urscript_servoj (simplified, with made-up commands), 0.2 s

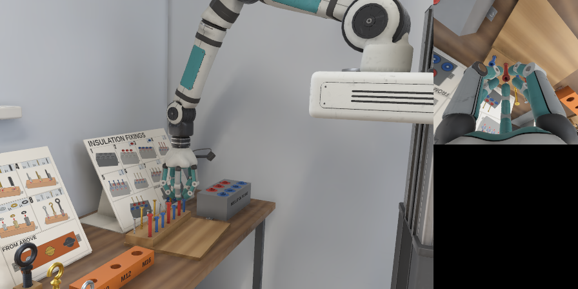R joints 15 61 94 0 24 -87, 577 -135 101, 0 0 -100, 31 95 0, 26, tips 0 -21 146, 20 -7 147, 12 17 147, -12 17 146, -21 -7 146. Torso joints 864. Base. Camera 99 858 432, 34 -93 -15, -94 -35 3
servoj([0.2586, 1.0725, 1.6405, 0.0081, 0.4267, -1.5245])
rq_move(213)
set_thumb([0.000, -0.021, 0.146])
set_index([0.020, -0.007, 0.147])
set_middle([0.012, 0.017, 0.147])
set_ring([-0.012, 0.017, 0.146])
set_little([-0.021, -0.007, 0.146])
set_torso([0.864])
set_base([0.000, 0.000, 0.0000])

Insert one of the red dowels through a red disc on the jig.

servoj([0.2583, 1.0791, 1.6382, 0.0071, 0.4199, -1.5235])
rq_move(212)
set_index([0.021, -0.007, 0.146])
set_middle([0.012, 0.017, 0.146])
set_ring([-0.013, 0.017, 0.146])
set_little([-0.020, -0.006, 0.147])
set_base([0.000, 0.000, 0.0006])
